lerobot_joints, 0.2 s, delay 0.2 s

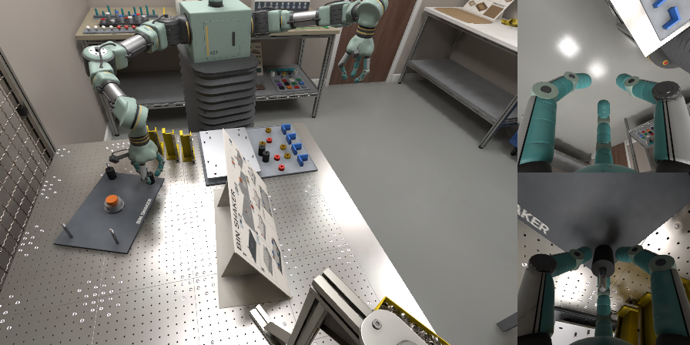R joints 90 54 -103 73 -114 91 10, 556 -439 43, 2 -1 -100, -95 30 -2, 34, tips 0 -25 146, 22 13 146, -22 13 146. L joints 110 45 -89 70 -135 139 -137, 556 364 295, 0 0 -100, -35 -94 0, 37, tips 0 27 146, 23 -13 147, -23 -13 146. Torso joints 323. Base. Camera 1354 -430 767, -64 34 -69, 42 91 6
{"right_j1.pos": 90.2, "right_j2.pos": 53.8, "right_j3.pos": -103.4, "right_j4.pos": 73.0, "right_j5.pos": -114.2, "right_j6.pos": 91.1, "right_j7.pos": 9.7, "right_grip.pos": 24, "right_thumb_x.pos": 0.0, "right_thumb_y.pos": -25.1, "right_thumb_z.pos": 146.2, "right_index_x.pos": 21.5, "right_index_y.pos": 13.3, "right_index_z.pos": 146.4, "right_middle_x.pos": -21.9, "right_middle_y.pos": 12.6, "right_middle_z.pos": 146.3, "left_j1.pos": 109.7, "left_j2.pos": 45.2, "left_j3.pos": -89.2, "left_j4.pos": 70.0, "left_j5.pos": -134.8, "left_j6.pos": 139.0, "left_j7.pos": -137.4, "left_grip.pos": 26, "left_thumb_x.pos": 0.0, "left_thumb_y.pos": 26.5, "left_thumb_z.pos": 146.2, "left_index_x.pos": 22.9, "left_index_y.pos": -13.3, "left_index_z.pos": 146.7, "left_middle_x.pos": -23.0, "left_middle_y.pos": -13.3, "left_middle_z.pos": 146.2, "t1.pos": 322.8, "forward.pos": 0.0, "left.pos": 0.0, "turn_left.pos": 0.0}

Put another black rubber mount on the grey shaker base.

{"right_j1.pos": 96.0, "right_j2.pos": 54.1, "right_j3.pos": -104.2, "right_j4.pos": 75.1, "right_j5.pos": -114.9, "right_j6.pos": 97.2, "right_j7.pos": 9.2, "right_grip.pos": 25, "right_thumb_x.pos": 0.0, "right_thumb_y.pos": -25.3, "right_thumb_z.pos": 146.2, "right_index_x.pos": 21.8, "right_index_y.pos": 13.4, "right_index_z.pos": 146.3, "right_middle_x.pos": -22.3, "right_middle_y.pos": 12.7, "right_middle_z.pos": 146.2, "left_j1.pos": 109.8, "left_j2.pos": 45.2, "left_j3.pos": -89.2, "left_j4.pos": 70.0, "left_j5.pos": -134.8, "left_j6.pos": 139.0, "left_j7.pos": -137.4, "left_grip.pos": 26, "left_thumb_x.pos": 0.0, "left_thumb_y.pos": 26.5, "left_thumb_z.pos": 146.2, "left_index_x.pos": 22.4, "left_index_y.pos": -12.7, "left_index_z.pos": 146.5, "left_middle_x.pos": -23.0, "left_middle_y.pos": -13.4, "left_middle_z.pos": 146.2, "t1.pos": 322.8, "forward.pos": 0.1, "left.pos": 0.1, "turn_left.pos": 0.0}
